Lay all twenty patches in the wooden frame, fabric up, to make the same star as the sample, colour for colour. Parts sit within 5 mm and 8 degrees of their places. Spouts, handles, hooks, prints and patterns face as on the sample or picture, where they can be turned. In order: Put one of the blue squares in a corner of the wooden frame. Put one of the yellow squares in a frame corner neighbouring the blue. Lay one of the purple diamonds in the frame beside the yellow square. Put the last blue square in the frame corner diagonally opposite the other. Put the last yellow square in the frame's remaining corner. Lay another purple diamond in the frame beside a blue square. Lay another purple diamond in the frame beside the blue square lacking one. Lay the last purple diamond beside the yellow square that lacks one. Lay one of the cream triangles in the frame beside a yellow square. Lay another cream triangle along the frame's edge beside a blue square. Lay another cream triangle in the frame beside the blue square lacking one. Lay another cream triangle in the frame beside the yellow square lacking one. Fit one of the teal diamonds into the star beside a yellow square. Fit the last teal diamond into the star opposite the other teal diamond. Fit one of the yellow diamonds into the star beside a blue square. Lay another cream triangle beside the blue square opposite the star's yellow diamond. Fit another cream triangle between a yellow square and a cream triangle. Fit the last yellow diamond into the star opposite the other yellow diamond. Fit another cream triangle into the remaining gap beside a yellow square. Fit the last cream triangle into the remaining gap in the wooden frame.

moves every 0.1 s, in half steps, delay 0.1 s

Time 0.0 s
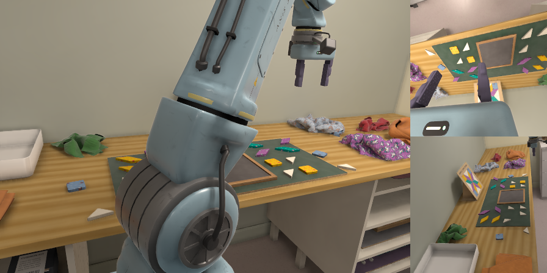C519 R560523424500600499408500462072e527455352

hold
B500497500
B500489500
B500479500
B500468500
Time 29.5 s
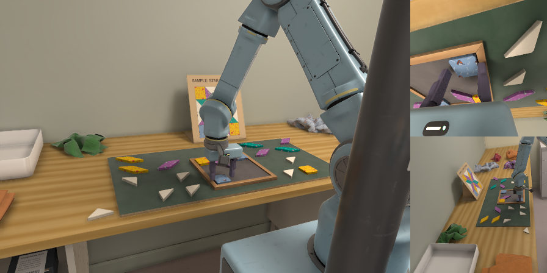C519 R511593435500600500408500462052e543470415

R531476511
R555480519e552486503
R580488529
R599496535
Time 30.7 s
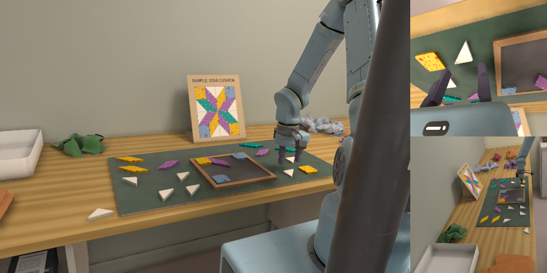C519 R568588455500600499408499462052e584467417

R578512526e554520504
R555516519
R530516510
R511514504
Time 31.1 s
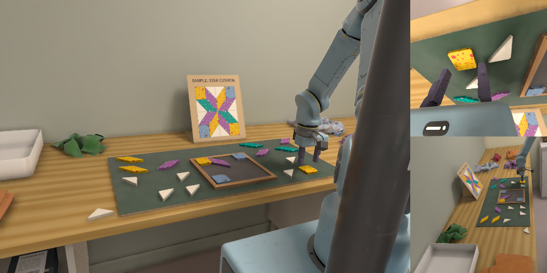C519 R583591461500600499408499462052e597471418

R501510502
R498506501
hold
R500502500
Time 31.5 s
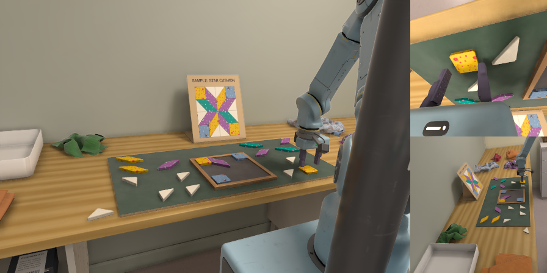C519 R584593461500600499408500462052e597473420

hold
hold
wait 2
R500506500
R500512500
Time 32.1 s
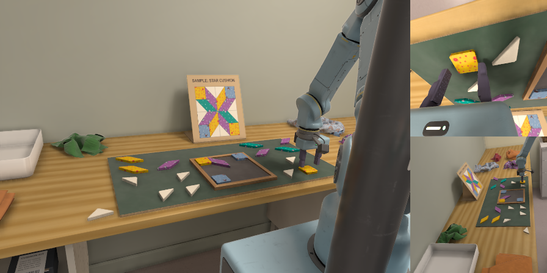C519 R584593461500600500408500462052e597473420

R500516500
R502518499
R502514499
R500506500500502500492
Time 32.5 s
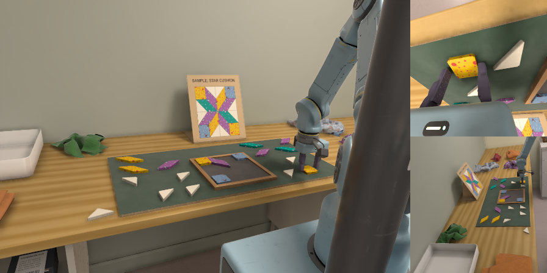C519 R584596461500600499408500462052e597475422

hold
R500500500
hold
hold
